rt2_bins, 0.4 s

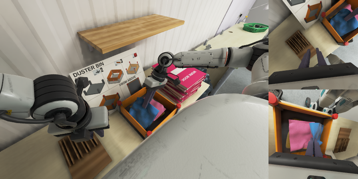R 360 -322 96, -1 39 -92, -2 92 39, 3. L 340 -49 187, 15 -9 -99, -50 -87 0, 26. Base. Head -40 46. Camera 132 -52 579, 53 -45 -72, -64 -77 0

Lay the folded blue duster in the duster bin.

0 128 120 127 130 128 128 251 128 128 128 128 128 128 203 128 128 128 128 128
